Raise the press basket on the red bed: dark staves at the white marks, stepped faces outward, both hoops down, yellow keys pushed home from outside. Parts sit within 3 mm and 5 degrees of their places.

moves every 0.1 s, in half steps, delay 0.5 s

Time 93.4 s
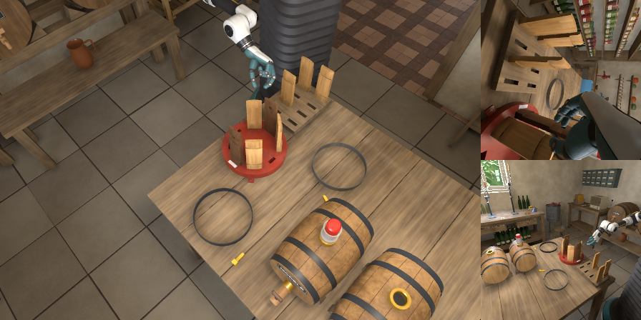C559 R509737477490569429599512497025t515527624i524567625m506567625r490540566l479539560e453690580

R581492569504460494500
R577494569505460493500
R575494565505460493500
R572498560503460492500
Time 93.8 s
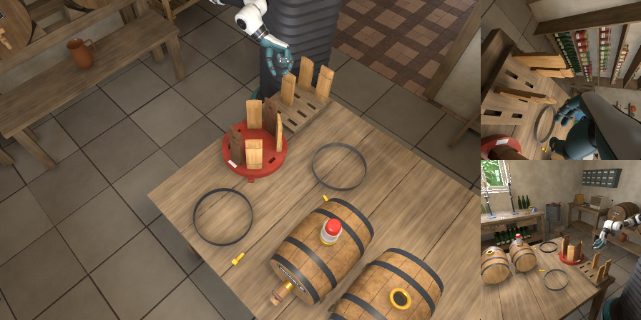C559 R530733490510572431596510524025t515527624i524567625m506567625r490540566l479539560e457695580

R566506552503464492500
R546524535502474495500
R529538519503484496500
R513544507
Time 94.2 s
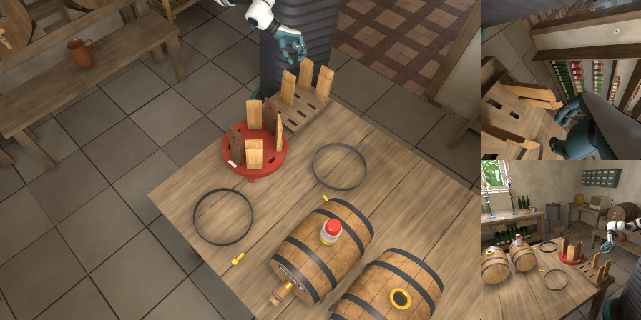C559 R546731504531572438587505549025t515527624i524567625m506567625r490540566l479539560e465704583

R505538502
R501524502500500500500
R503508501
hold
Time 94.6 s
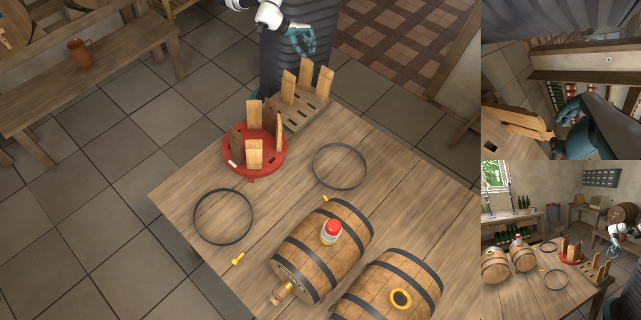C559 R557733513546571447575501566025t515527624i524567625m506567625r490540566l479539560e478714586

hold
R500510500t500505500i500496500m500495500
R500524500
R500528500t500505500i500495500m500495500
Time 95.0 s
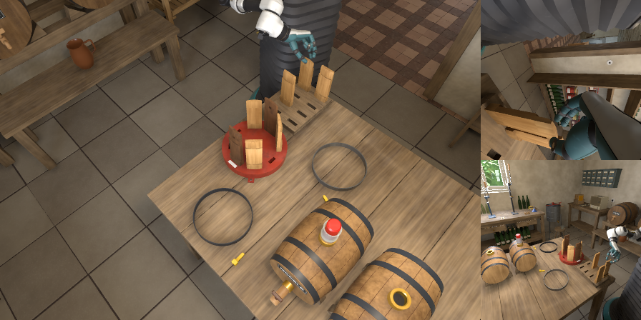C559 R558741514548571448573500568025t515527624i524567625m506567625r490540566l479539560e484718589

R501520502t500505500i500495500m500495500
R501510502t500504500i500495500m500495500
R503504501t500505500i500495500m500495500
Rt500501500i500499500m500499500
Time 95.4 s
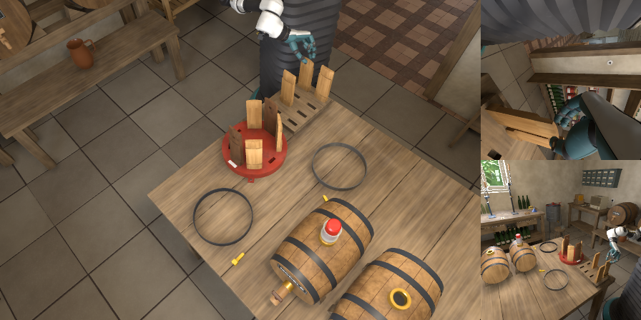C559 R558742514548571448573500568021t515529625i524565625m506565625r490540566l479539560e484718589

Rt501508498i499498499m500497499r500500499l500500499
Rt502514495i499495498m500495497r500500497l500500497
Rt502518493i499492497m500492496
R502490499r500500497l501500497
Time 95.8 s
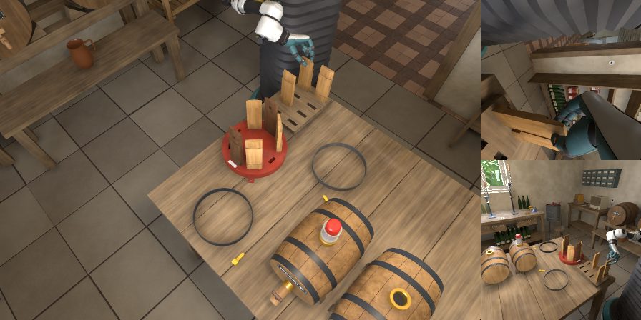C559 R558746514548571448573500568011t515534625i524559626m506559626r490540566l479539560e485719591

R502482499i498491497m499491496r500500497
R502470499t501517494m499491496r500500497l501501498
R503462501r500500497l500500498
R503452501
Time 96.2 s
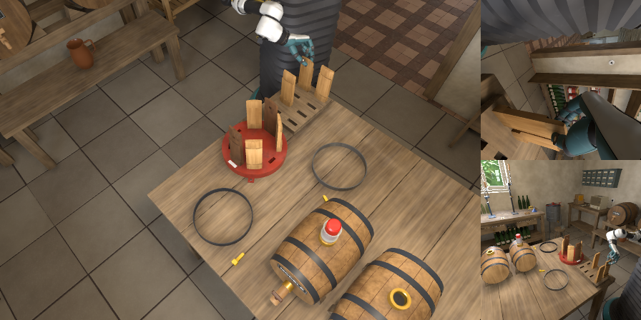C559 R558746514548571448573500568008t515535624i524559625m506559625r490540564l479539558e485719591

R503450496500502500500r500501497l500500498
R499454471498508501500
R496464442499516503500
R492478412498524505500r499501499l500501499
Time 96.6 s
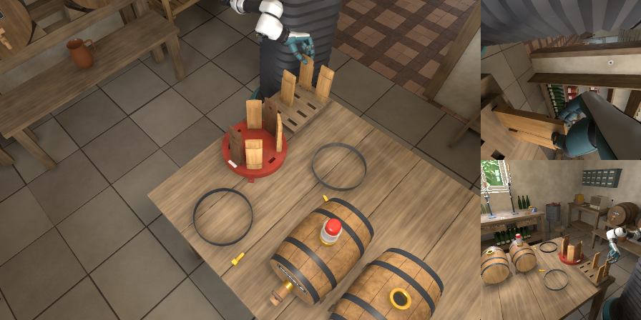C559 R558743514548571449573500568008t515536624i524559625m506558625r490540560l479540555e484718590

R491492397498530505500
R492498390499534503500
R491500388499534503500r500501499l500501499
R490500386499536503500
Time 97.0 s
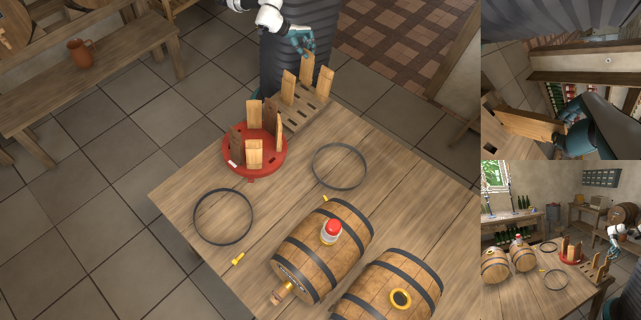C559 R557734511546571446575501566008t515536624i523559625m506558625r491541557l479540553e480715586

R490502386502538504500
R492498390501540502500
R489496396500540500500
R482494406496542497500
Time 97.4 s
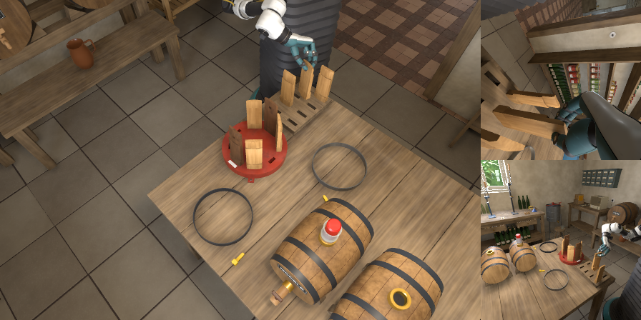C559 R554733491533572439587503550008t515536624i523559625m506558625r490542557l478541552e487718576

R475492414496542496500
R468492418494542496500
R463492418493540495500
R463492416493540495500
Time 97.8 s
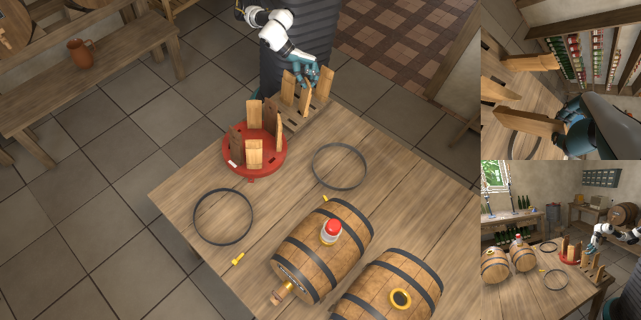C559 R552733471518573434595503530008t515536624i523559625m506558625r490542556l478542551e500719565

R461492412491540496500
R463494411493540499500
R463494416496542500500
R463490422497542499500
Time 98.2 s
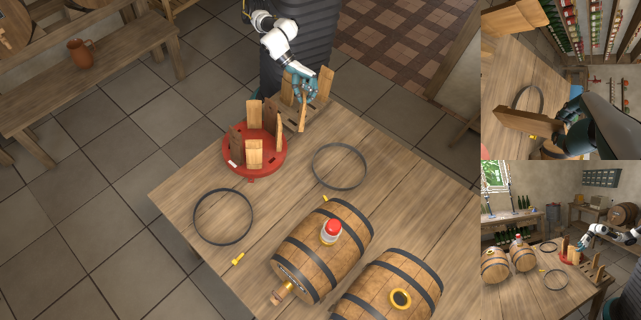C559 R546732451499571430600501499008t515536624i523559625m506558625r490542556l478542551e507717558

R463488436498542501500
R461488453501542502500
R460488473504540503500
R455490491504540503500
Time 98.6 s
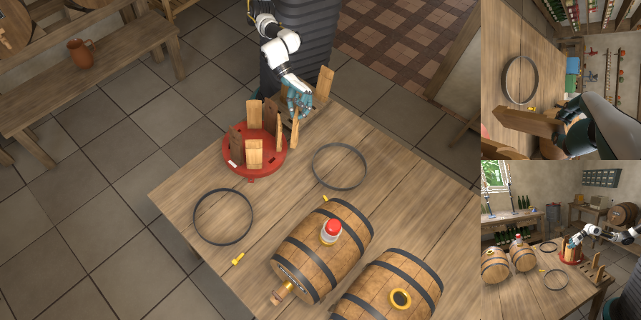C559 R537732433482569430596497473008t515536624i523559625m506558625r490542556l478542551e513713550

R456494502504538503500
R466514508503530501500
R475530508503522501500
R487540506
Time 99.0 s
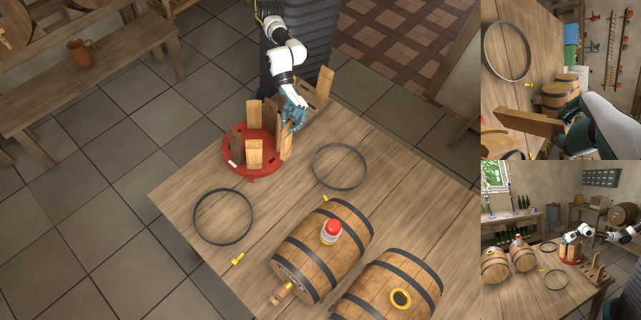C559 R529731421463570438585498447008t515536624i523559625m506558625r490542556l478542551e520707541

R496534504t500516494r500501500
R500518504
R502506504
hold
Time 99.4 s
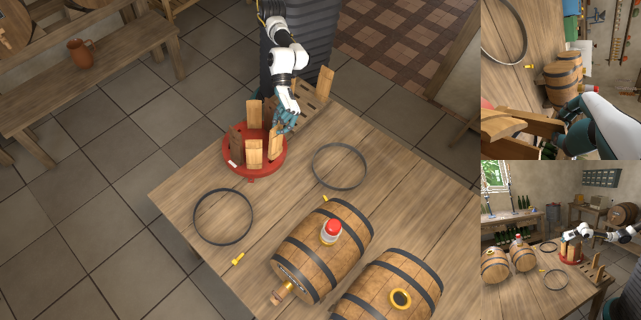C559 R521732421450571450571500429008t515536624i523559625m506558625r490542556l478542551e522706539

hold
hold
hold
R500494504
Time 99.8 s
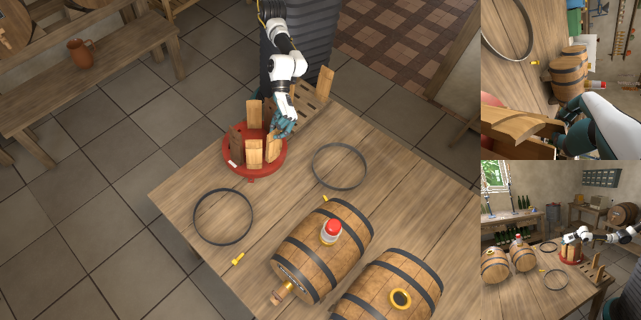C559 R519739421448571452569501427008t515536624i523558625m506558625r490543556l478542551e523706540

R498492505
hold
hold
R502496504
hold
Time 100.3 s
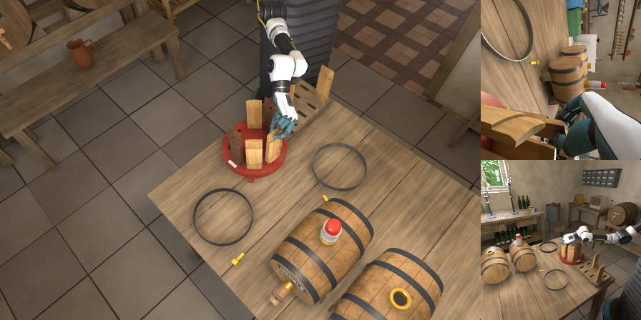C559 R520739421448571452569501427008t515536624i523558625m506558625r490543556l478542551e523706539

hold
R502498504
R501500506
R501502506500498500500
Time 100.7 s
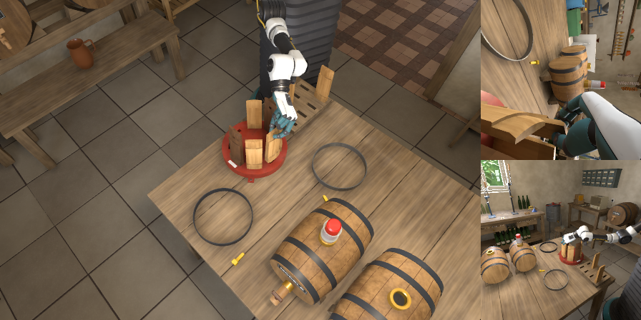C559 R519738421448571452569501427008t515536624i523558625m506558625r490543556l478542551e522707540

R501500506
R500502504
R502506504
R501510502
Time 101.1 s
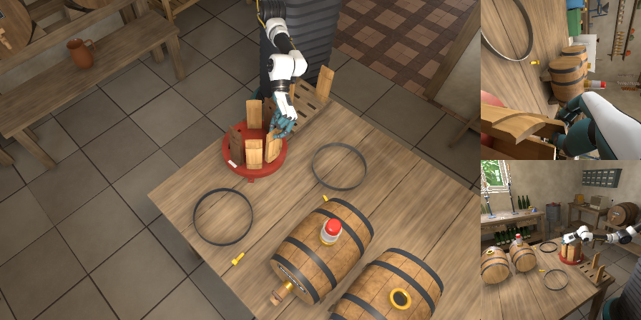C559 R519738421448571452569501427008t515536624i523558625m506558625r490543556l478542551e522707540

R502510504
R502504504
hold
R501496502
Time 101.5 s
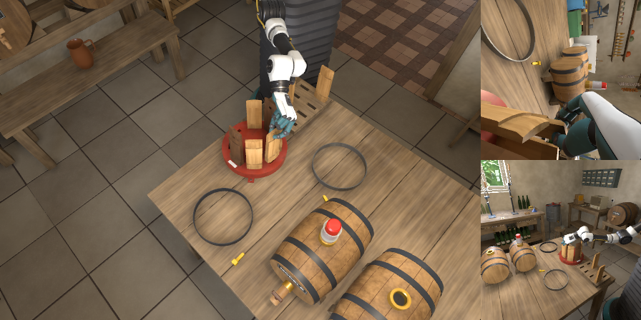C559 R519740422449571451569501428008t515536624i523558625m506558625r490543556l478542551e522707541

hold
hold
R498502501501494497500
R496508500502488495500
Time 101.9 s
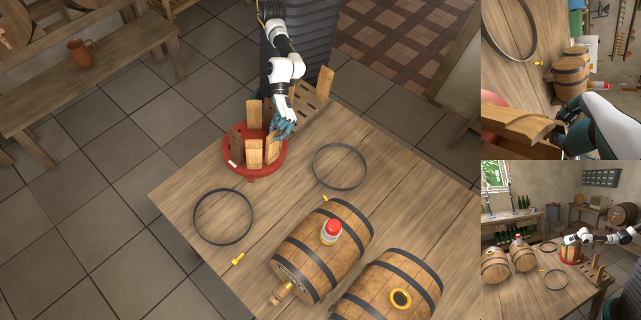C559 R519742422449571451569501428008t515536624i523558625m506558625r490543556l478542551e522707541

R493510499502484495500
R496508500500486496500
hold
R501500502
R501500502502500499500
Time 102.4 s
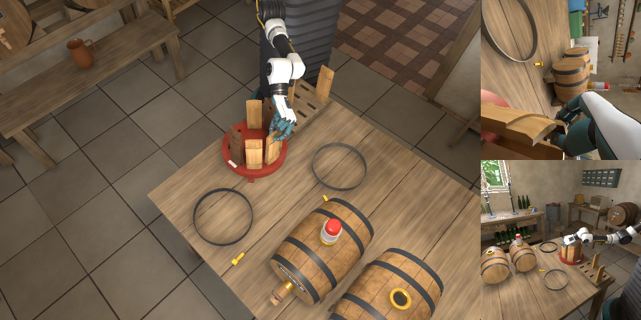C559 R519743422451572451571500430008t515536624i523558625m506558625r490543556l478542551e522707541

hold
hold
R499504503498500501500
R499508503496502502500t502516495i499491497
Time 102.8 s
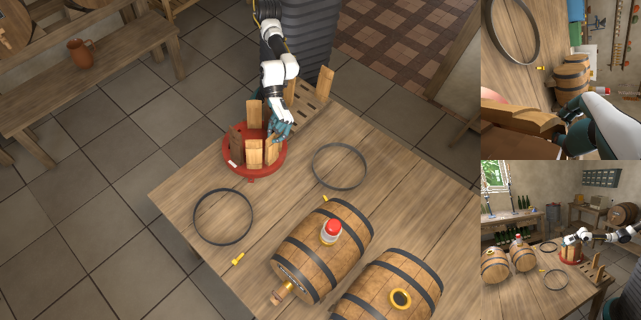C559 R518745421456573447576499435008t515536624i523558625m506558625r490543556l478542551e518707540

R500508504496502502500
hold
hold
hold
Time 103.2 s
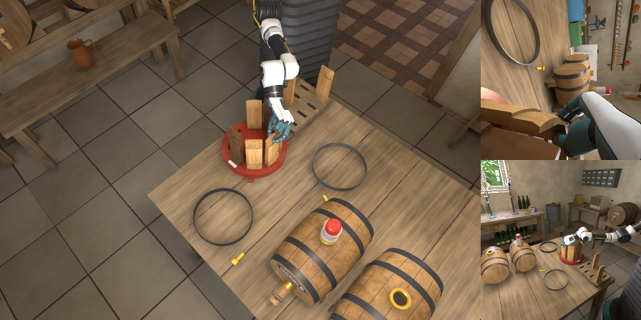C559 R518745421456573448576499435008t514536624i523558625m506558625r490543556l478542551e518706540

R501504502t501508498i499496499m500496498
R499502503t501500500i499500500m500499500
R501500502t500498500i500502500m500502500
R501494502t500496500i500504500m500504500
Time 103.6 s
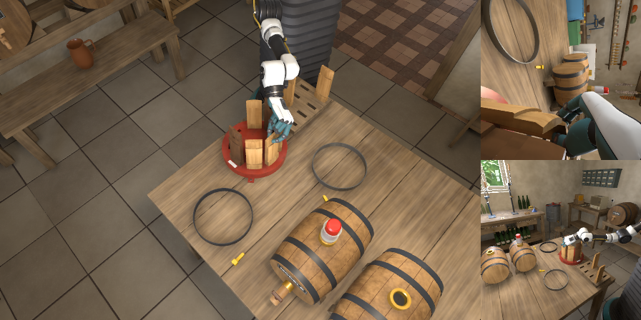C559 R518745421455571446575497434008t514535624i524558625m506558625r490543556l478542551e519707540

R501482502t500493500i501508500m500509500r500499502l500499501
R502468504t501494500i500507500r500500504l500500503
R502460504i500504500m500504500r500499503l500499503
R503452505r500498506l501498506
R501448511500494500500r500498505
R501448520499488498500r500499505
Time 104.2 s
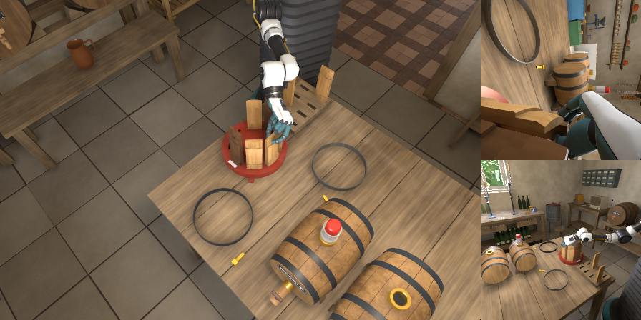C559 R518745421455572447575498434013t514532624i524560625m506560625r490543556l478542551e519707540

R501462533497476499500l500500502
R504478545496466500500
R509488554496460502500
R514488555496460500500
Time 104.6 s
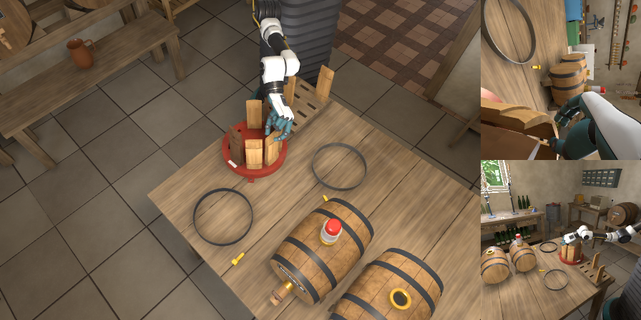C559 R518739421455572446575498434025t515527624i524567625m506567625r490541561l478540555e518707540

R515486557496458500500
R514484560496458502500
R512480561496458502500
R514480564499458503500
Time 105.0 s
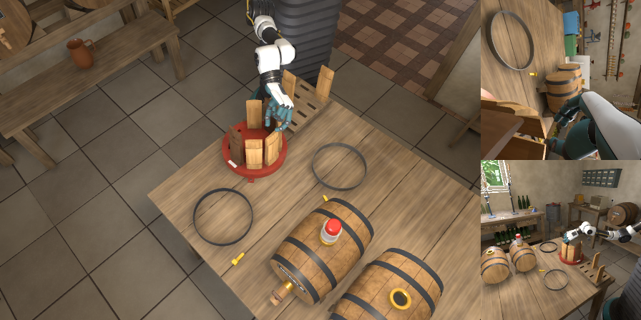C559 R518732426464571440584497446026t515526624i524567625m506567625r490540565l478539559e510710545

R516482568499458503500
R520486571499458503500
R520494572498460501500
R524500575497460499500
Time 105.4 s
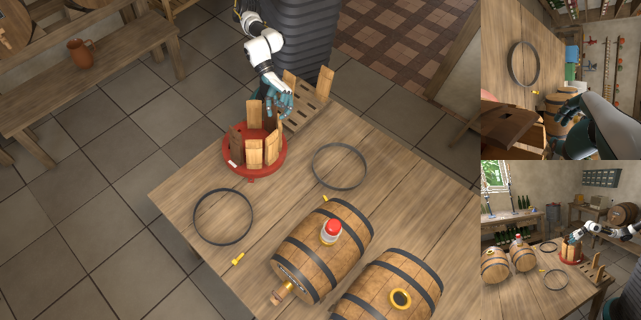C559 R521730436481569430596497471026t515526624i524567625m506567625r490540566l478539559e497711552

R524506580497460499500
R526508583497458499500
R524510584497458499500
R522510585496458500500
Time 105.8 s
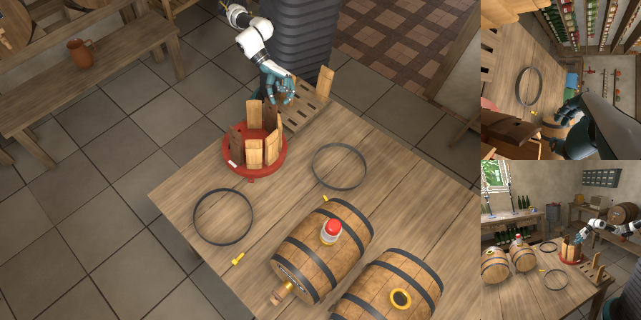C559 R525727449500568426600498498026t515526624i524567625m506567625r490540566l478539559e483708558

R519510587496460500500
R516508586497460499500
R517510588496460497500
R515516584496462497500
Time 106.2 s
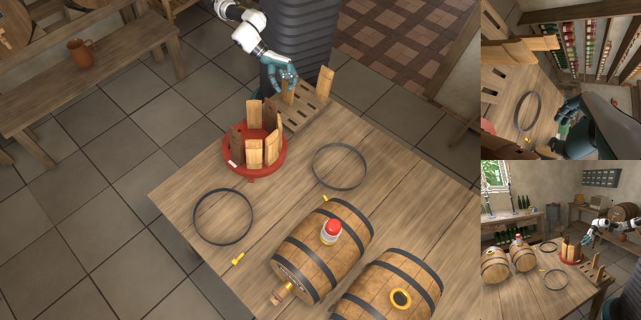C559 R530728465520566427597499526026t515526624i524567625m506567625r490540566l478539559e471703565

R512528564498470496500
R506540539499480498500
R504544518
R503540505
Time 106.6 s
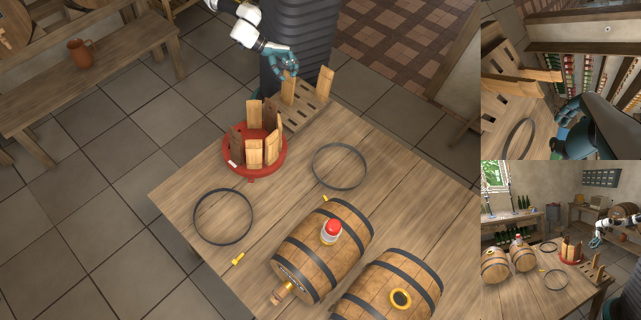C559 R535730482539564434586500551026t515526624i524567625m506567625r490540566l478539559e460695570

R503522501
hold
hold
hold
